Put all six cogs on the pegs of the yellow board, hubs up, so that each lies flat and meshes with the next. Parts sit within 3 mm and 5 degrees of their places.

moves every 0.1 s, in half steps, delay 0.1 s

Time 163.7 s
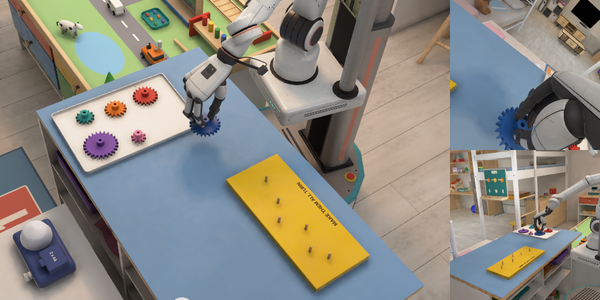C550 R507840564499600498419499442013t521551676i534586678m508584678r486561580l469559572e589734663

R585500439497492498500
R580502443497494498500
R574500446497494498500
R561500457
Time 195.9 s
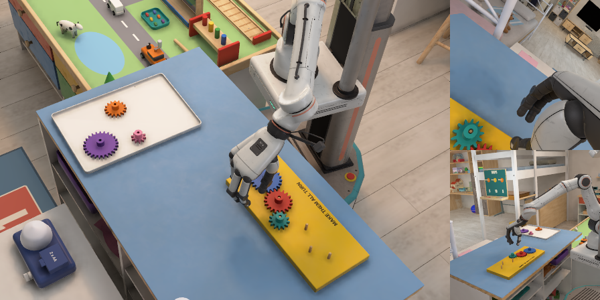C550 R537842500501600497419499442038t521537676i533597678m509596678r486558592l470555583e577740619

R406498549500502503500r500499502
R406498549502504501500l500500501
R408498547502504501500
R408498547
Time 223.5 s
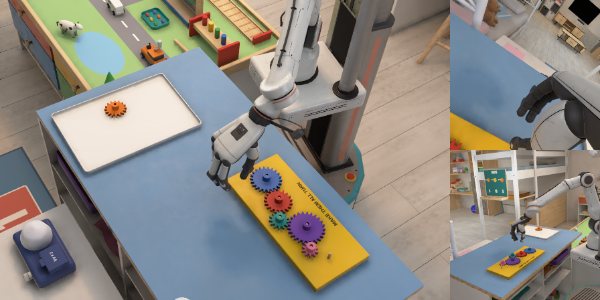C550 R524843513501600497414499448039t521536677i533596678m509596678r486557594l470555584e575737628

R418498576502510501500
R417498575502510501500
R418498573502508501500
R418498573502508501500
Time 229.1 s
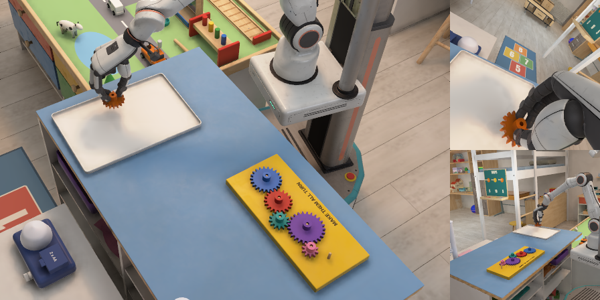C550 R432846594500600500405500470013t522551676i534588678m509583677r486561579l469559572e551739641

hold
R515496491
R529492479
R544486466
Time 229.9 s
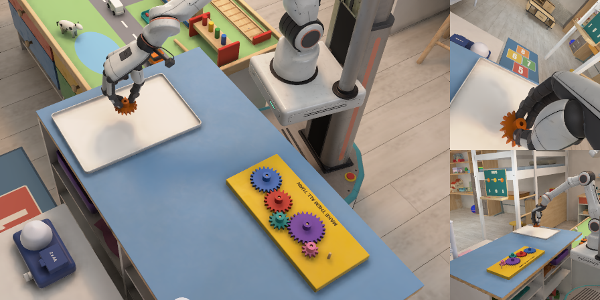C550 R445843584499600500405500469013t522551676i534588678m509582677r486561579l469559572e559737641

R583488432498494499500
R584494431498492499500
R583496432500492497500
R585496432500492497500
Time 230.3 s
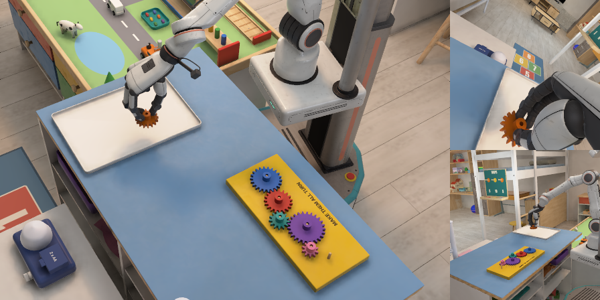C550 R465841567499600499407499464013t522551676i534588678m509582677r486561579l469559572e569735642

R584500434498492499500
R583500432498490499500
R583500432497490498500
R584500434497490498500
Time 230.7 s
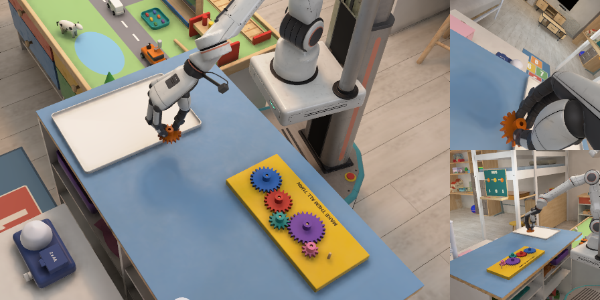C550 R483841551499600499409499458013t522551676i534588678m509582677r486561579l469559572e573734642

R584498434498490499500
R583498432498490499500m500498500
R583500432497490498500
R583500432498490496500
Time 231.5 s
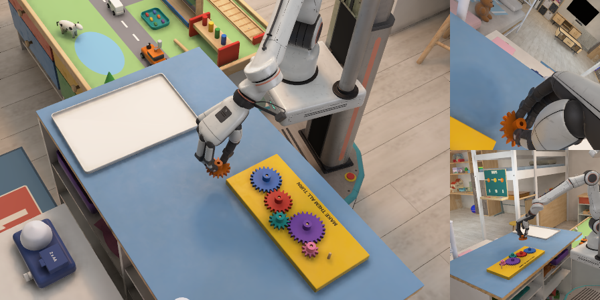C550 R518841523499600498415498447013t522551676i534588678m509582678r486561579l469559572e575735635

R581500434498490499500
R583498432498490499500
R581500434497492498500
R580498433497492498500
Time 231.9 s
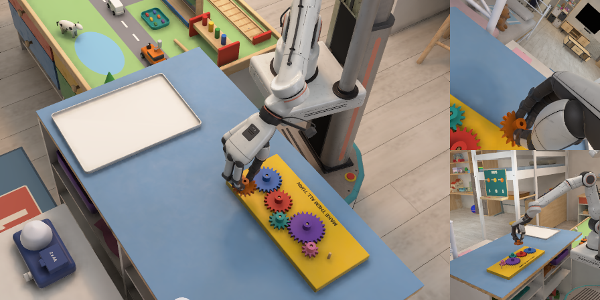C550 R536841508499600497420498440013t522551676i534588678m509582678r486561579l469559572e577737627

R583498432498492499500
R581498434497492500500
R581498434497492500500
R580498433498492499500
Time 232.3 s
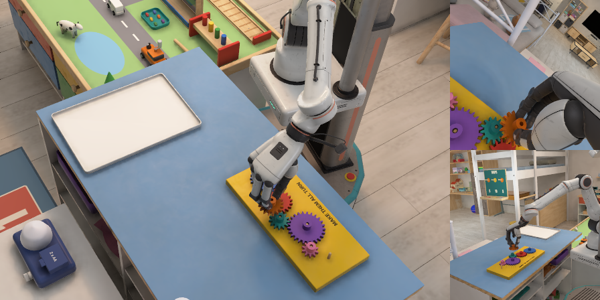C550 R554841493499600496423497436013t522551676i534588678m509582678r486561579l469559572e580741617

R583498432498494499500
R581498434497496498500
R580498436497496498500
R572500440
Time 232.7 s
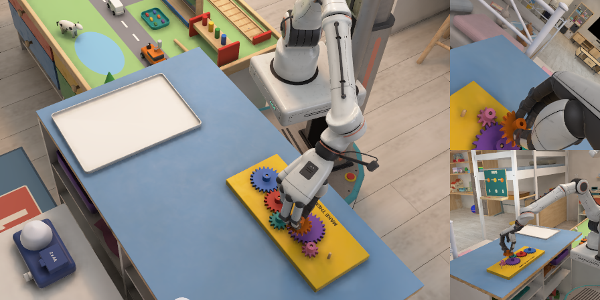C550 R572841478500600496426497433013t522551676i534588678m509582678r486561579l469559572e585747605

R566504445
R554506456
R541510466
R527510478t502509497i498492497m500497498
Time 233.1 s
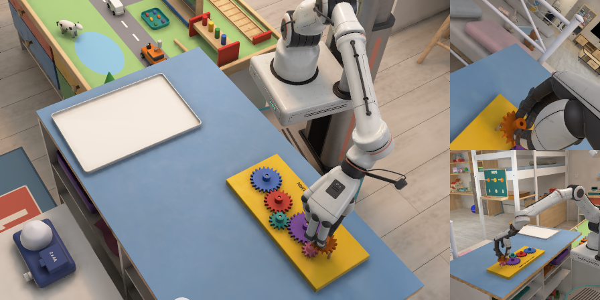C550 R587842466500600496427497432013t522551676i534588678m509582678r486561579l469559572e591756594

R514510488
R505504496
hold
hold
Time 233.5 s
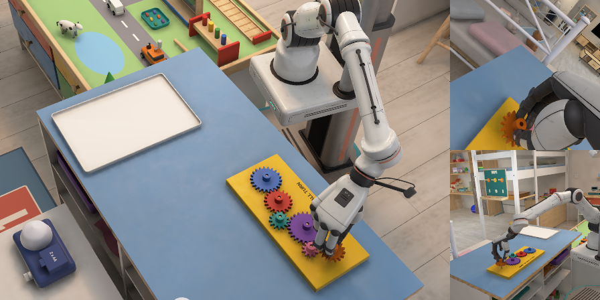C550 R591844462500600496427497432013t522551676i533588677m509582677r486561579l469559572e593759591

hold
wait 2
R498498503
hold
hold
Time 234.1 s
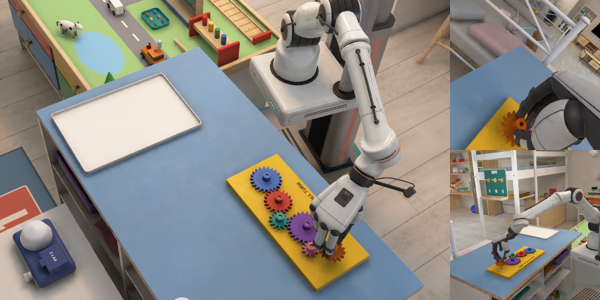C550 R591844462500600495427497432013t522551676i533588677m509582677r486561579l469559572e593759591

hold
R500500500502498501500
R500504500504496501500
R499508502
R499508502
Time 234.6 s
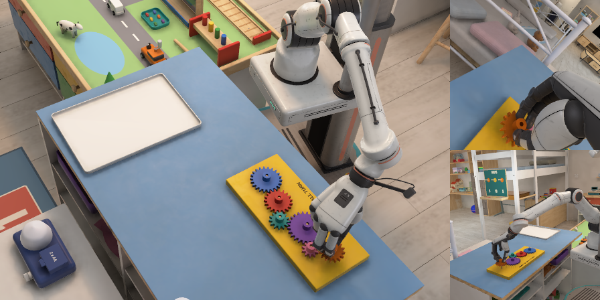C550 R591845462500600497428498431013t522551676i533588677m509582677r486561579l469559572e593760590

R499510502
R499512502
R499516502
R499518502t502510497i499493498m500499500
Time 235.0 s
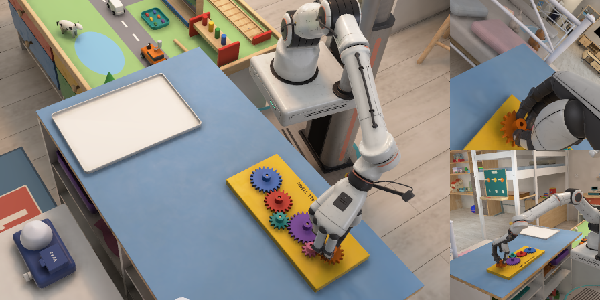C550 R591848462500600497428498431013t522551676i533588677m509582677r486561579l469559572e593760590

R500520503
R500516503
R500512503
R499508502
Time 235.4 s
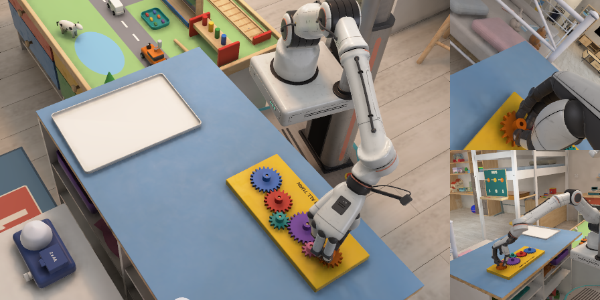C550 R591852462500600497428498431013t522551676i534588677m509582677r486561579l469559572e593761589

R499504502
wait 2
Rt501505499i499496499
Rt500499500i500499500m500499500
R499498502i500501500m500501500
R500496503t500498500i500502500m500502500
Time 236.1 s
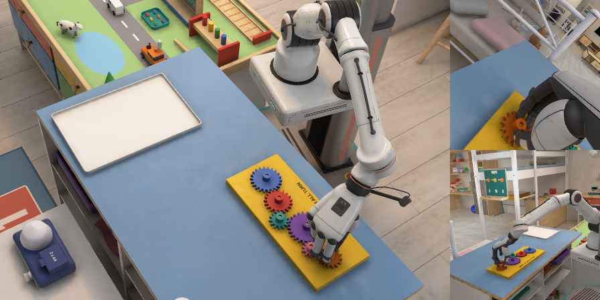C550 R591853462500600497428498431014t522550676i534588678m509582677r486561579l469559572e593761589

R500488503t500498500i500503500m500503500
R500474503t500498500i500503500m500504500
R498458503t500490500i500509500m500511500r500498505l501498504
R495446506t500485500i500514500m500516500l500498505
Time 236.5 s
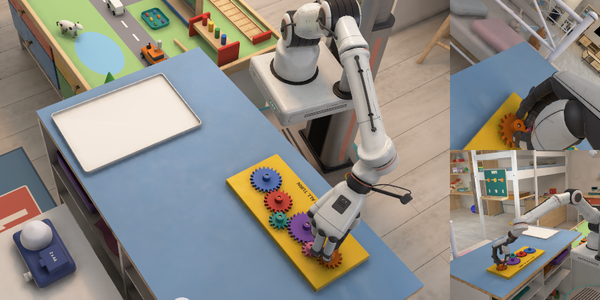C550 R591850462500600497428498431020t522547676i534592677m509586677r486561579l469559572e593761589

R488432516t500481500i500518500m500519500r500497510l501497509
R481426528500498500500t500481500i500519500m500518500
R469430547500494500500t500486500i500512500m500513500r500500505l500500504
R458440561503492500500i500505500r500500503l500500503
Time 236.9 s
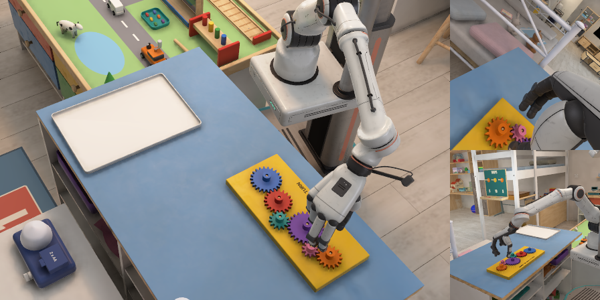C550 R588835466500600497429498430065t522525677i534614678m509609677r486558590l470556581e591755595

R449454572503490500500i500499500r500500503
R447468578503490500500i500497500
R446476580503490500500r500499502l501500502
R445476581502490501500
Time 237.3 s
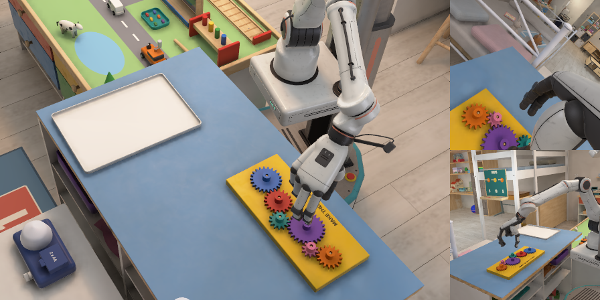C550 R577827482500600498434499425072t522520676i534614678m509613677r486558593l469556584e586744611

R445476581503490500500
R446476580503490500500
R445476581504490501500
R446476580504492501500
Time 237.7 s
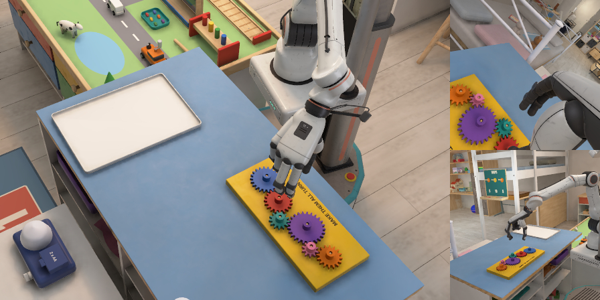C550 R565822499500600498441499419072t522520676i534613678m509613677r486557594l470556585e582736629

R452480569503494500500
R460484558502496501500
R470488545
R481490531
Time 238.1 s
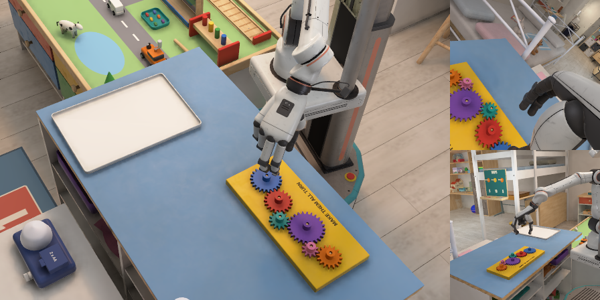C550 R555818514500600499445499417072t522520676i534613678m509613677r486557594l470556585e581734644

R489494514
hold
hold
hold
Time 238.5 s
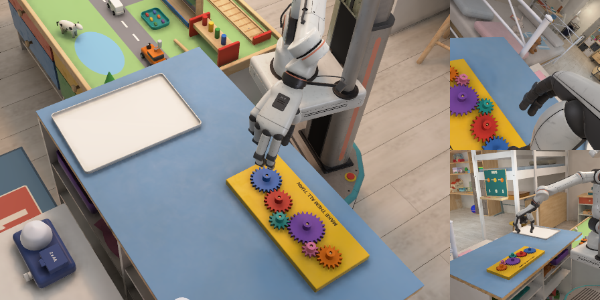C550 R553817516500600500444499417072t522520676i534613678m509613677r486557594l470556585e581733648

hold
hold
hold
hold
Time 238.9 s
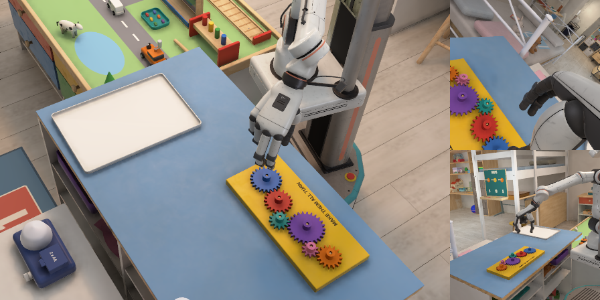C550 R553817516500600500444500417072t522520676i534613678m509613677r486557594l470556585e581733647

hold
hold
hold
hold
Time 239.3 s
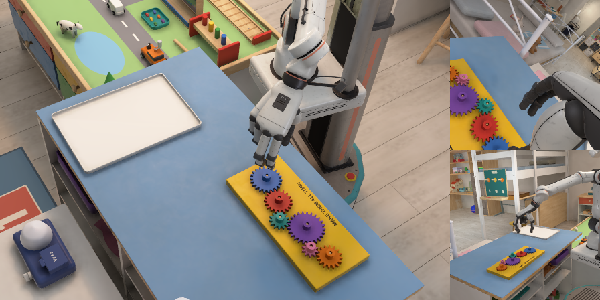C550 R553817516500600500444500417072t522520676i534613678m509613677r486557594l470556585e581733647

done
